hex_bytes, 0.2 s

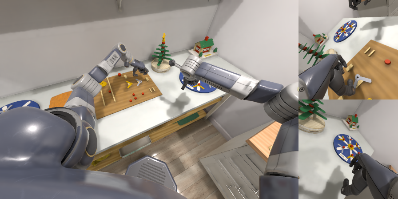R 232 453 446, 0 100 0, 64 0 76, 26, tips 16 18 107, 16 75 108, 6 44 74, -10 40 66, -22 39 60. L -66 509 609, 0 100 0, -97 0 -24, 25, tips 16 -19 107, 17 -74 107, 6 -44 74, -10 -40 66, -22 -39 59. Base. Head 20 53. Camera 585, 0 80 60, 100 0 0

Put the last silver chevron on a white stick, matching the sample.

800800800800800800BBB800800800800800800800800800800800800800800800805810883800800800CE78067E080080081A800800800800800800800800800800800800800800800
